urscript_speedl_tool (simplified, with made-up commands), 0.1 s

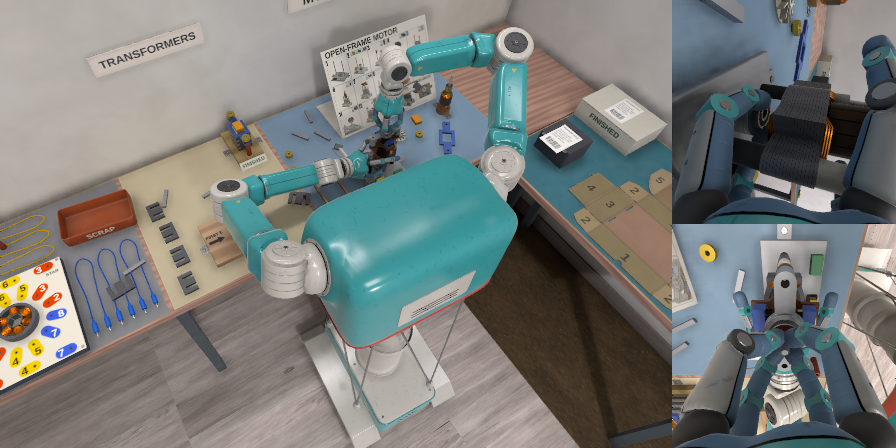R 153 940 934, 0 100 0, -24 -1 -97, 0, tips 0 -7 122, 8 0 120, 0 7 122, -6 0 121. L 148 1078 930, 81 31 50, -18 -68 71, 88, tips 0 78 120, 24 0 124, 0 -23 124, -81 0 118. Base. Camera 1128, 1 84 54, 100 -1 0

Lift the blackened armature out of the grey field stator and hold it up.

right: speedl(in_tool([-0.005, 0.001, -0.063, 0.00, 0.00, 0.00]), a=5)
right: rq_move(255)
right: set_thumb([0.000, 0.000, 0.000])
right: set_index([0.000, 0.000, 0.000])
right: set_middle([0.000, 0.000, 0.000])
right: set_ring([0.000, 0.000, 0.000])
left: speedl(in_tool([-0.014, 0.017, -0.014, 0.00, 0.00, 0.00]), a=5)
left: rq_move(116)
left: set_thumb([0.000, -0.036, -0.002])
left: set_index([0.000, 0.000, -0.010])
left: set_middle([0.000, 0.000, 0.000])
left: set_ring([0.023, 0.000, -0.003])
set_base([0.000, 0.000, 0.00])
